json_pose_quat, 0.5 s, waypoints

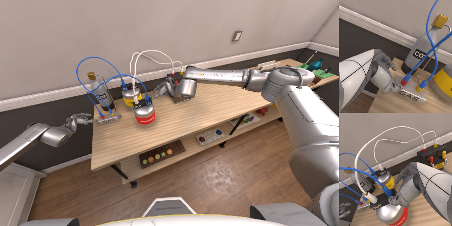R 678 61 249, 4 83 -56, 99 -9 -6, 27, tips 14 21 134, 17 81 135, 7 47 80, -11 43 71. L 649 486 92, 64 -52 -57, -64 -77 -2, 27, tips 14 -20 134, 17 -81 135, 7 -47 80, -11 -43 71. Base. Camera 136 -2 665, 68 -4 -73, -5 -100 0
{"right": {"position": [0.678, 0.061, 0.249], "rotation": [0.335, -0.663, -0.583, -0.328], "gripper": 0.027, "thumb": [0.014, 0.021, 0.134], "index": [0.017, 0.081, 0.135], "middle": [0.007, 0.047, 0.080], "ring": [-0.011, 0.043, 0.071]}, "left": {"position": [0.649, 0.486, 0.092], "rotation": [0.149, 0.831, -0.308, 0.439], "gripper": 0.027, "thumb": [0.014, -0.020, 0.134], "index": [0.017, -0.081, 0.135], "middle": [0.007, -0.047, 0.080], "ring": [-0.011, -0.043, 0.071]}, "base": [0.000, 0.000, 0.000]}

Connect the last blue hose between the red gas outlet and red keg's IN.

{"right": {"position": [0.638, 0.013, 0.279], "rotation": [0.336, -0.662, -0.584, -0.327], "thumb": [0.014, 0.020, 0.134], "index": [0.017, 0.080, 0.135]}, "left": {"position": [0.578, 0.513, 0.121], "rotation": [0.147, 0.831, -0.307, 0.441], "gripper": 0.028, "index": [0.017, -0.082, 0.135]}}
